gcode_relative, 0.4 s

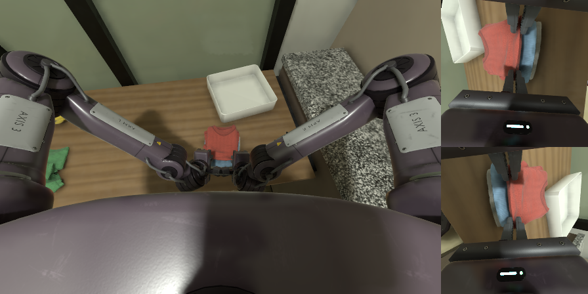R 374 -52 77, 62 15 -77, 78 -4 62, 6. L 378 42 77, 61 -21 -77, -78 4 -63, 4. Base. Head 0 64. Camera 117 0 721, 43 0 -90, 0 -100 0

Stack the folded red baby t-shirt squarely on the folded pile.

T1 G91 G1 X-4.4 Y0.3 Z-8.9 A-0.5 B-1.1 C-0.1 S6.8
T2 G91 G1 X-4.4 Y0.0 Z-9.4 A0.0 B-1.1 C0.0 S0.0
